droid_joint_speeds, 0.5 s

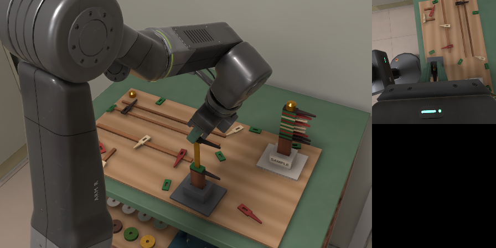R joints 18 23 89 30 73 76, 470 -84 1035, 11 46 -88, 97 -24 0, 16. Torso joints 447. Base. Camera -165 -300 1655, 70 26 -66, 31 -95 -4

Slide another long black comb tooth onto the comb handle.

[0.00, 0.02, 0.03, 0.01, -0.05, -0.03, 1.00, 0.000, 0.000, 0.000, 0.000]
